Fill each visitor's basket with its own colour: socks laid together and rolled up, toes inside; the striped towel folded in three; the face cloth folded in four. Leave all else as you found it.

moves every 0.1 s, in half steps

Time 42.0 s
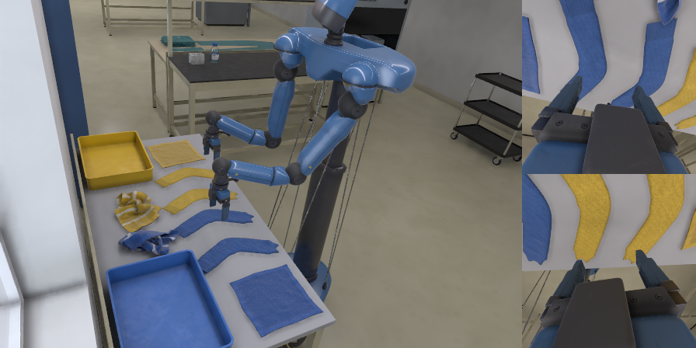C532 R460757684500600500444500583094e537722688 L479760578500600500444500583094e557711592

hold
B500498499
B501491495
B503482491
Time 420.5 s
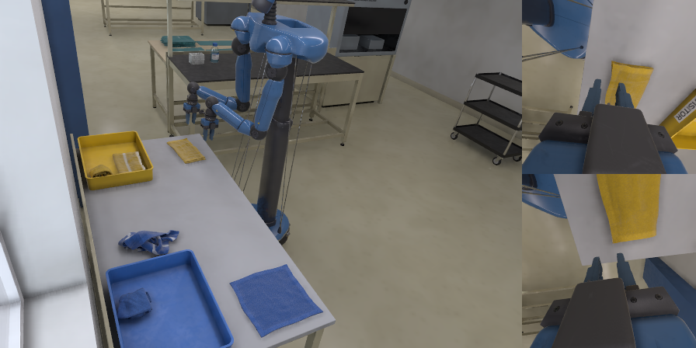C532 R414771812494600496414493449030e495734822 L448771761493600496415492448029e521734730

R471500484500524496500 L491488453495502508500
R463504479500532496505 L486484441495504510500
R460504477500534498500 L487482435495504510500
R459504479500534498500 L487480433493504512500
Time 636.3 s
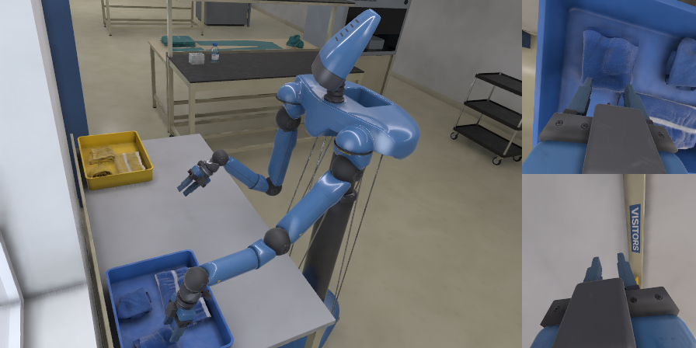C532 R435756604431564466442423472031e540762640 L451784447468593485455499589059e535727503

L498502500
L498500500498502500500
hold
hold
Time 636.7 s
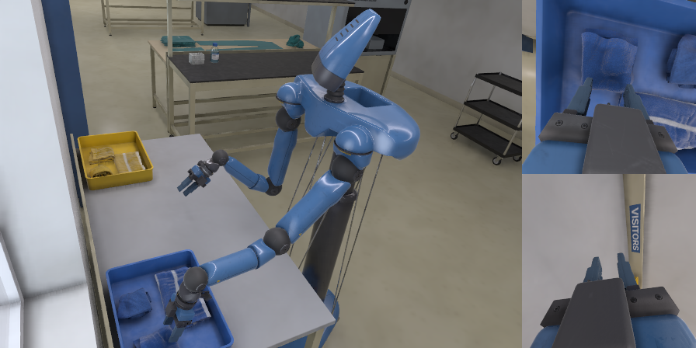C532 R435756604431564466442423472031e540762640 L451784447468593484457500590059e535726503

L502506502
L500514502500500500496
L498522502
L498526502
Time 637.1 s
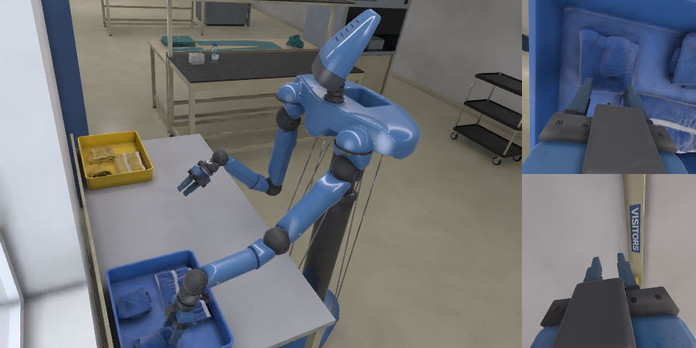C532 R435756604431564466443423472031e540762640 L451788447468593484457500590054e535726503

L500530502
L500530500
L498528500
L500526500500500500509
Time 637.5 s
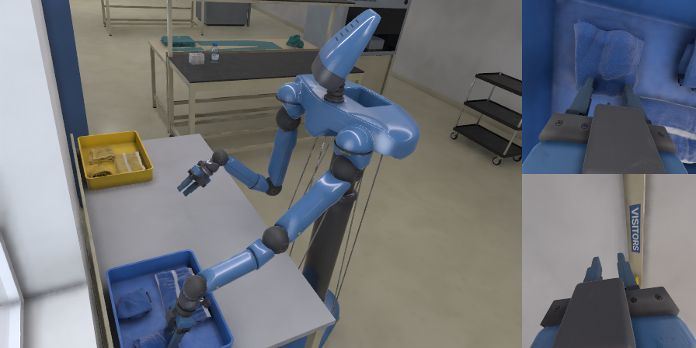C532 R435756604431564466443423472031e540762640 L451794447468593484457500590055e534725502

L500520500
L500516500
hold
L502504500
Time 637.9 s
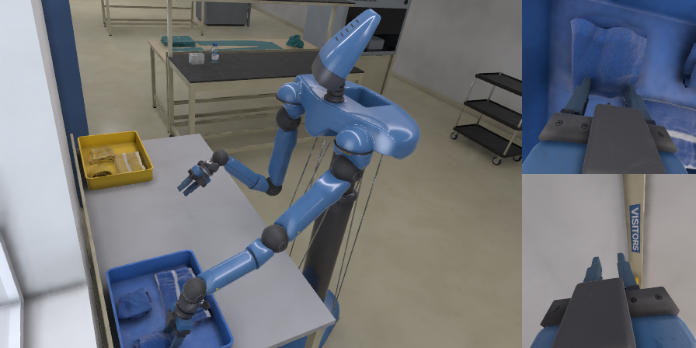C532 R435756604431564466443423472031e540762640 L451797447468593484457501590063e533723501

hold
hold
hold
hold
L500484500
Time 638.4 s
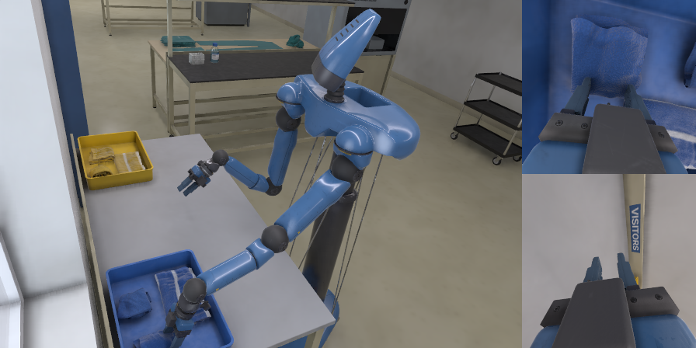C532 R435756604431564466443423472031e540762640 L451797447468593484457500590063e533723501

L498464500500500504497
L492444493495500512500
L487430485493500518495
L478428476491500519500
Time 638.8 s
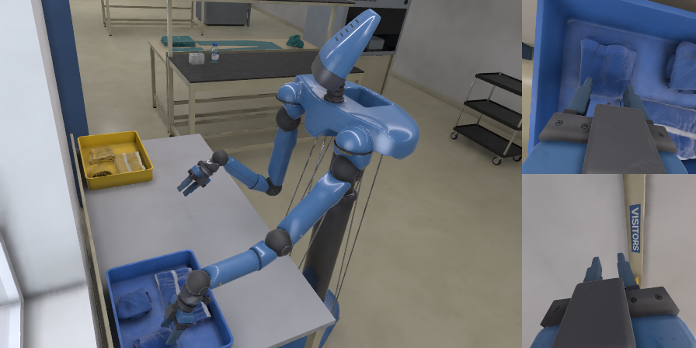C532 R435756604431564466442423472031e540762640 L448784445459589481457500590059e537729503

L470434470488500521497
L461440461488500523500
L455448457490500521500
L459462463493500518500
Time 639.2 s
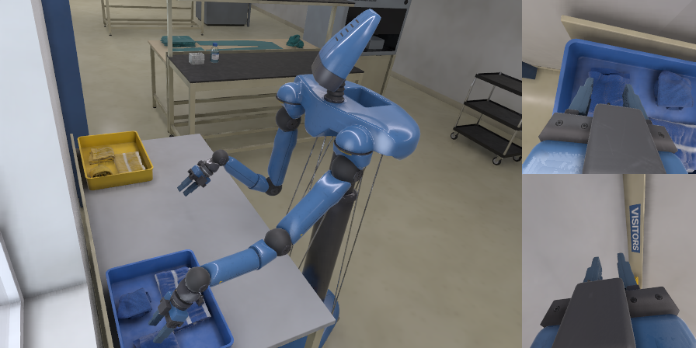C532 R435756604431564466443423472031e540762640 L441773437447581474457500590056e536726501

L468476474495500514500
L483488485495500508500
hold
hold
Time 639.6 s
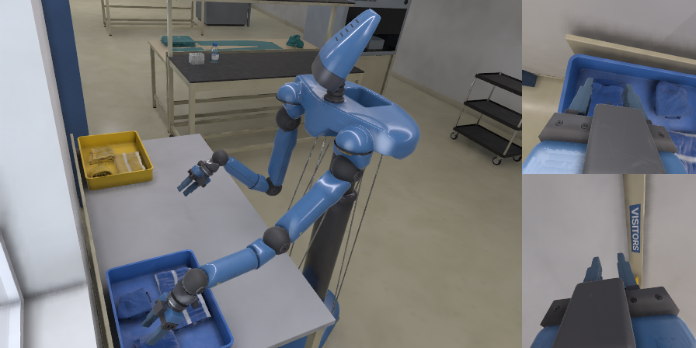C532 R435756604431564466442423472031e540762640 L436770433442576472457500590056e534722499

hold
R500504500 L500504500
R500516500e500518500 L500516500e500516500
R500534500e500536500 L500532500e500534500
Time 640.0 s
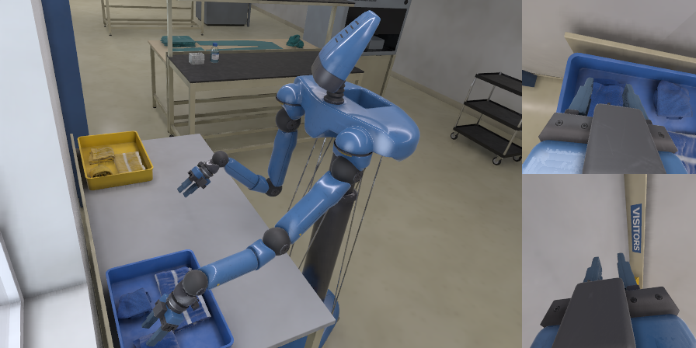C532 R435759604431564466443423472031e541763640 L437772434442576472457500590056e534723499

R500546500e502544500 L500548500e500544500
R500552500e506542502 L500552500e500540500
R500546500e504540500 L500546500e500540500
R502538500e500540500 L500538500e500540500
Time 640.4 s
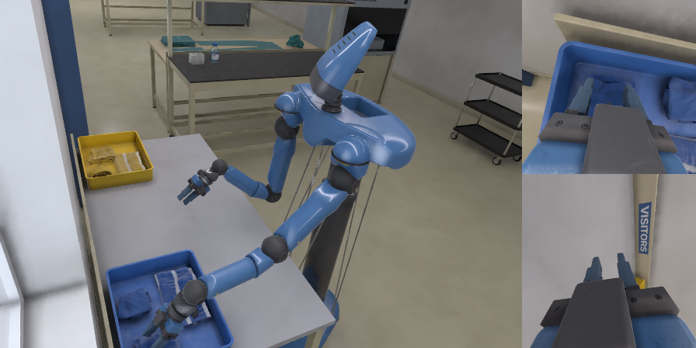C532 R435769604431564466443423472031e541772640 L436783434442576472457500590056e534732499

R502534500e496542500 L500534500e500542500
R500524500e492538497 L502522500e500540500
L500508500
L500500500
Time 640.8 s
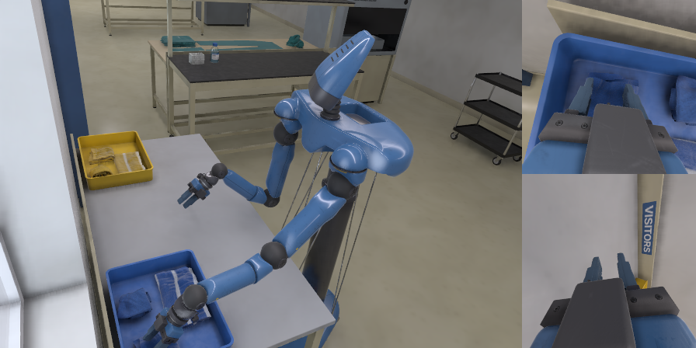C532 R434773604431564466443423472031e540780640 L436787433442576472457500590056e534740499

hold
hold
hold
L496504500
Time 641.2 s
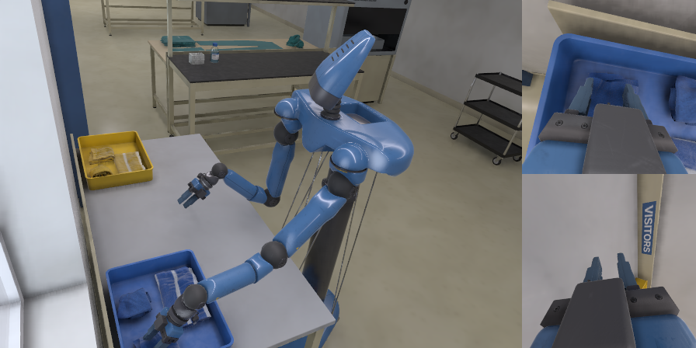C532 R435773604431564466443423472031e540779640 L436787434442576472457500590056e534739499

L492510497
L490514495500500502500
L488516495
L490518495500500502500
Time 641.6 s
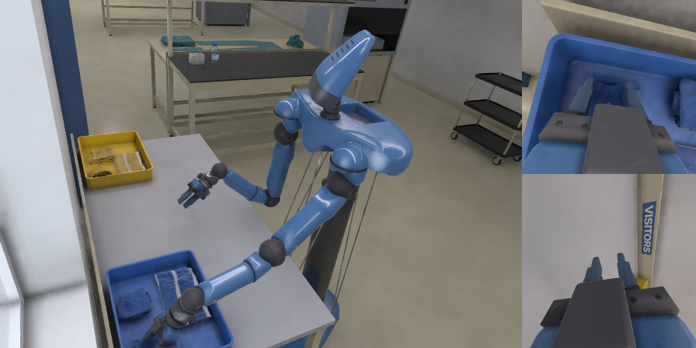C532 R435773604431564466443423472031e540779640 L434790433441576472457500590056e532736497

L492520497500500502500
L496522500498500504500
L496522502498500504508
L498518506
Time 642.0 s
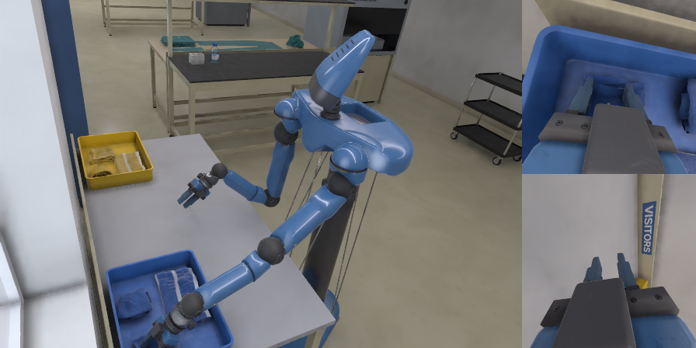C532 R435773604431564466443423472031e540779640 L433795432439574471457500590055e530733496

L498508506
L500508506
hold
hold
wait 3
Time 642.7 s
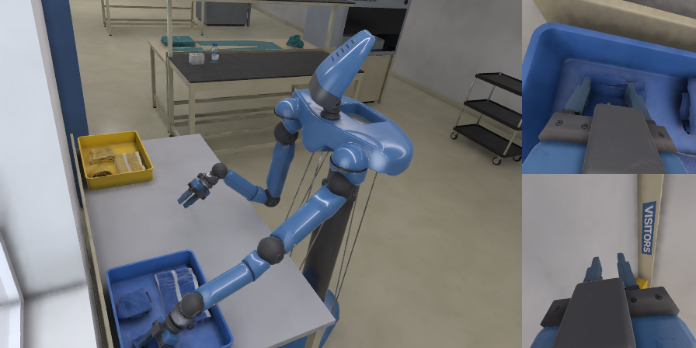C532 R435773604431564466443423472031e540779640 L433796433439574471457500590063e530732497

L500486502502500498500
L502470502502500496505
L510452507505500488500
L517440513507500482510
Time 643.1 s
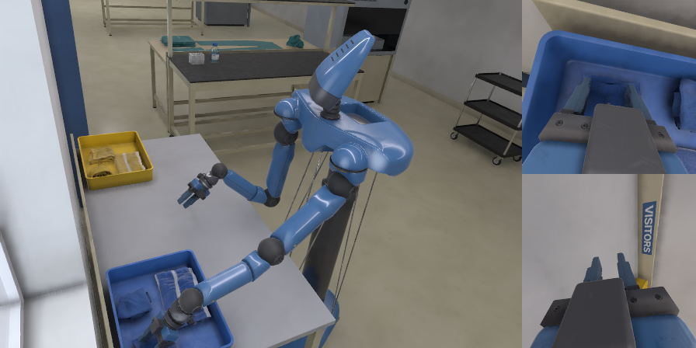C532 R435773604431564466442423472031e540779640 L433790434443577473457500590068e531734498

L524438522510500477500
L534442531512500473507
L536442533514500473500
L536446535514500473508
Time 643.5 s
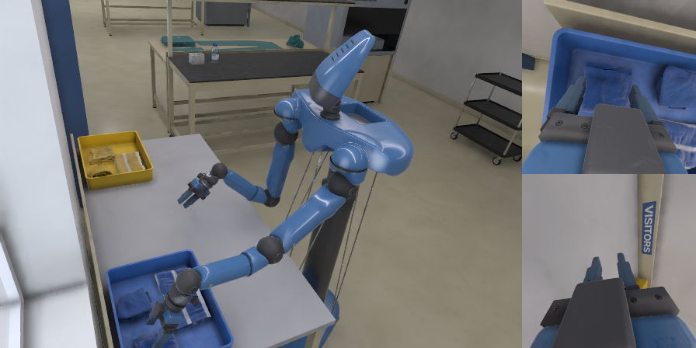C532 R435773604431564466443423472031e540779640 L440777440458588480457500590081e529733498

L535446539514500473500
L535448543512500475503
L529458536510500479500
L524470526507500484500
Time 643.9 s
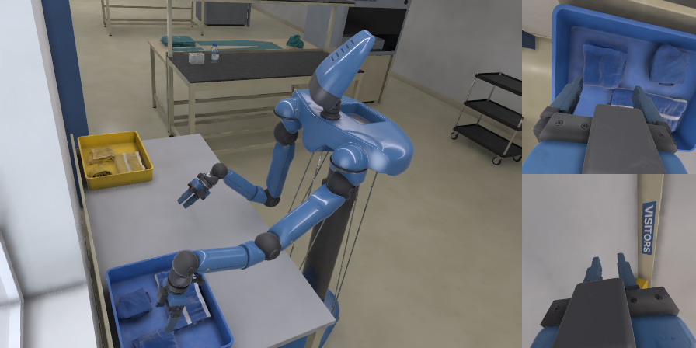C532 R435773604431564466443423472031e540779640 L447767448474596488457500590091e526730499

L513484515505500490500
hold
hold
hold
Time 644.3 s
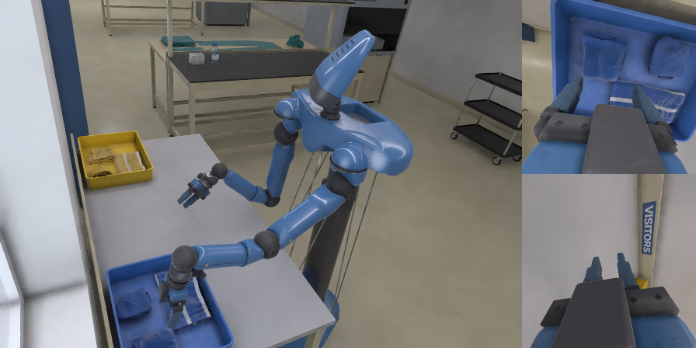C532 R435773604431564466443423472031e540779640 L449765450478597490457500590091e526728499

R502500502500500500504 L513492513500500504500
R502500502500500500515 L528486528498500506500
L543482545495500510500
R500498500500500500525 L554478556495500512500
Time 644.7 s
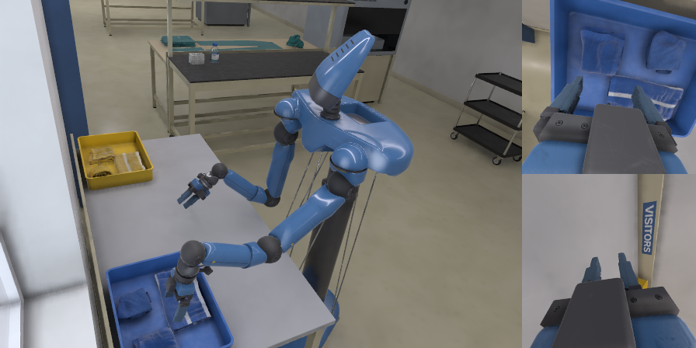C532 R435774604431564466442423472035e540779640 L452763454475596488456500590091e530739503

L564480561495500512500
R500498500500500500511 L566484561493500512500
L566490563493500514500
R500500500500500500511 L566494561495500514500
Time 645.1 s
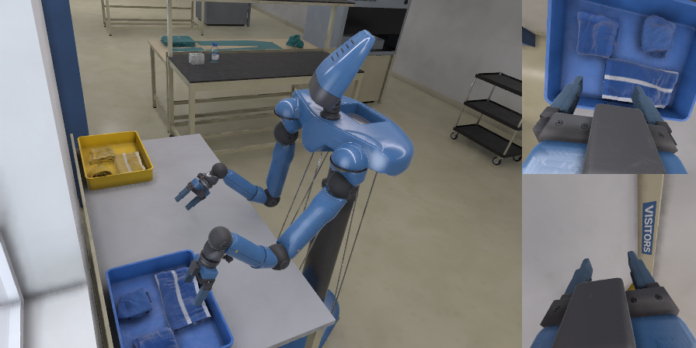C532 R435773604431564466442423472067e540779640 L468759469464592483456500590091e541755512

L568496561495500514500
R502500500500500500511 L568498559493500514500
L570500559493500514500
R500498500500500500505 L568500557493500516500
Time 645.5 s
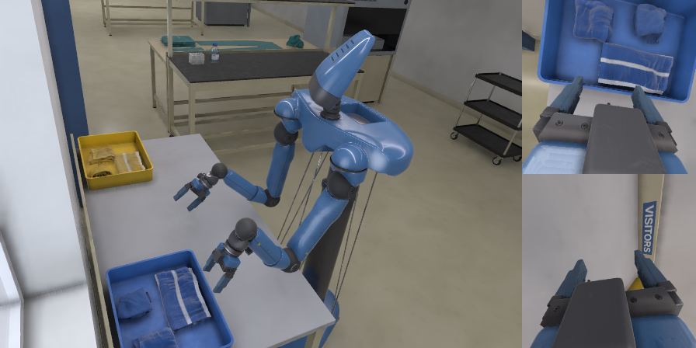C532 R435773604431564466442423472089e540779640 L482758482455586478456500590091e555767522

L557502548493500514500
L542502535495500508500
L523502518500500504500
hold
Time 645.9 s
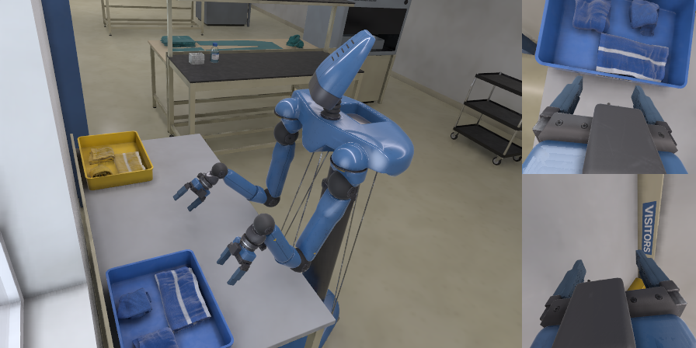C532 R435773604431564466442423472094e540779640 L492758490449582475456500590091e565773529

hold
hold
L500498500
hold
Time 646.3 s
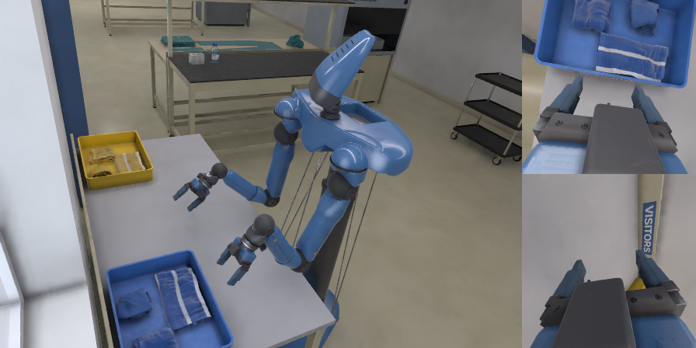C532 R435773604431564466442423472094e540779640 L492758490448582476456499590091e565773528

R502500502
R504500502
hold
hold
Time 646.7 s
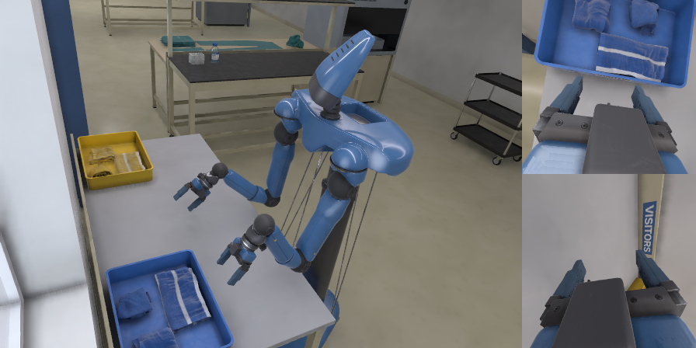C532 R435773604431564466442423472094e541779640 L492758490448582476456499590091e565773528

hold
R500496500 L500498500
R500490500e500490500 L500490500e500490500
R500478500e502478500 L500478500e502478500
R500468500e502466500 L502466500e502466502
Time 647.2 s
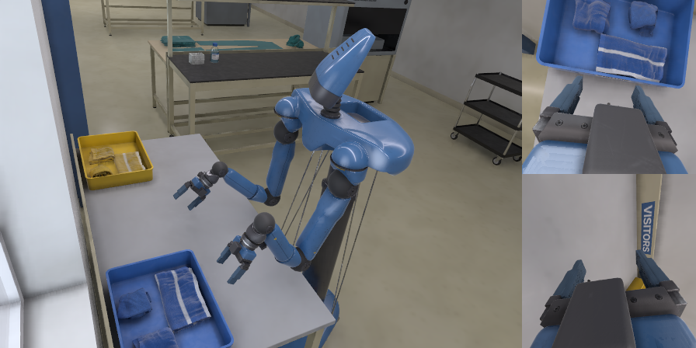C532 R435772604431564466442423472094e540777640 L492757490448582476456499590091e565771528

R500458500e500460500 L502458502e500460500
R500448500e496458500 L500448500e494456498
R500446500e494458498 L500446500e492454495
R500454500e498458500 L500454500e498458498
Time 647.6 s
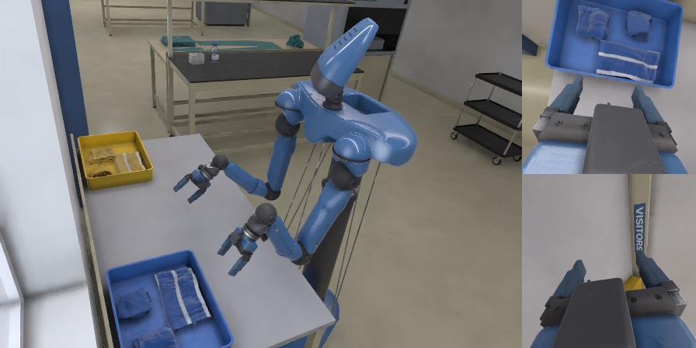C532 R435760604431564466442423472094e539768640 L492745490448582475456499590091e564761528

R500458500e502458500 L500460500e502460500
R500460500e502458500 L500460500e502460502
R500458500e502458500 L502458500e502458500
R500458500e502458500 L502458500e502458500
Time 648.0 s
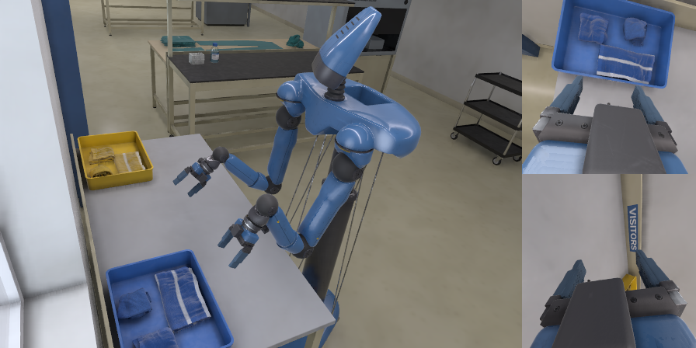C532 R435751604431564466442423472094e539758640 L492736490448582476456499590091e564752528

R500458500e502458500 L500458500e502458500
R500456500e500458500 L500456500e498458500
R502456500e500460500 L500458500e500458500
R500456500e500460500 L500458500e500460500
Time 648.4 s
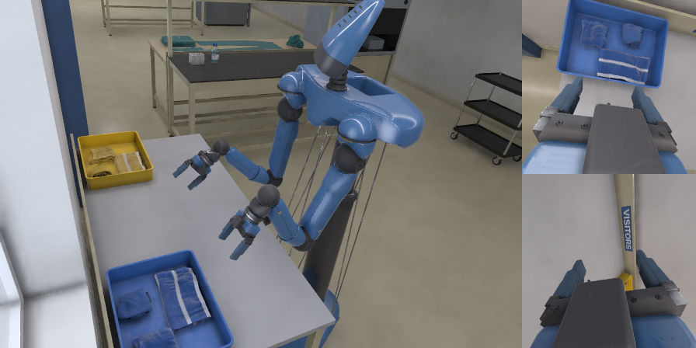C532 R435741604431564466442423472094e539749640 L492727490448582476456499590091e564743528

R500460500e502460500 L500458500e500460500
R500460500e502460500 L500458500e500460500
R500460500e502460500 L500460500e502460502
R500462500e504460500 L500464500e506462502
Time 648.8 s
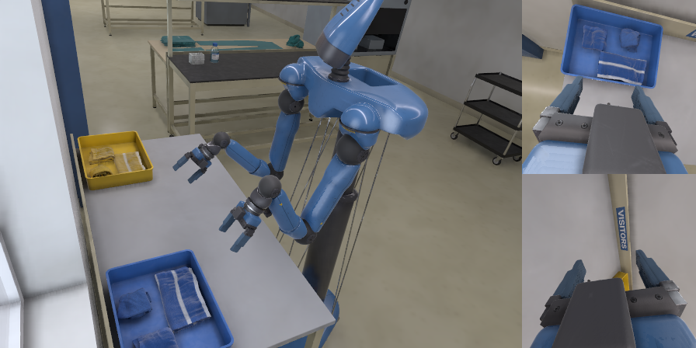C532 R435734604431564466442423472094e539740640 L492719490448582476456499590091e564734528

R500472500e510460503 L500472500e510464507
R502482500e508472503 L502482500e510476505
hold
L500498500
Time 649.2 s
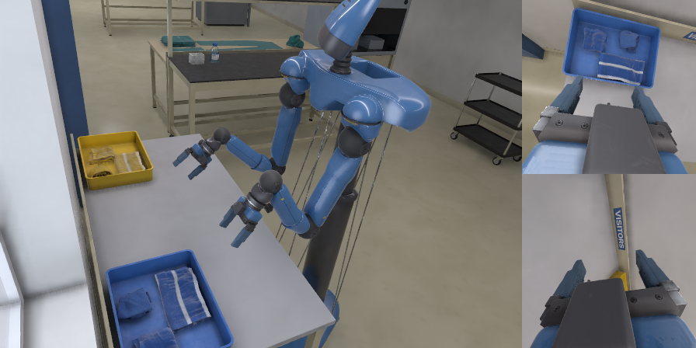C532 R435728604431564466442423472094e541734640 L492714490448582476456499590091e565728529

hold
R498498500
hold
hold
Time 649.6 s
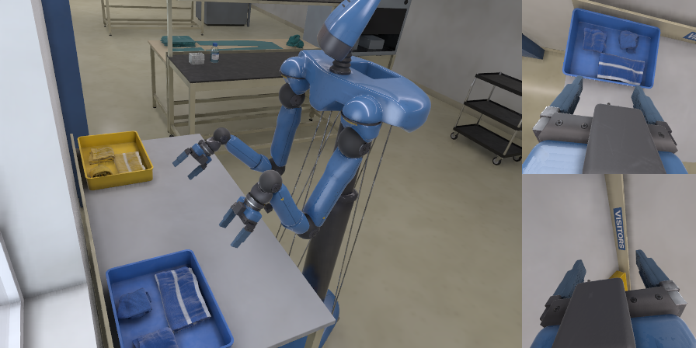C532 R435728604431564466442423472094e540734640 L492714490448582476456499590091e565728528

hold
hold
hold
hold
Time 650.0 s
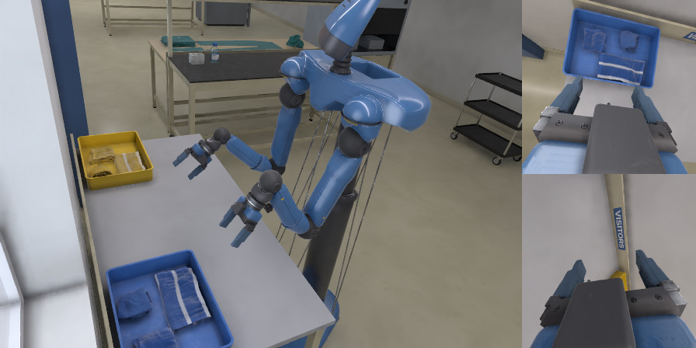C532 R435728604431564466442423472094e540734640 L492714490448582476456499590091e565728528

hold
hold
hold
hold
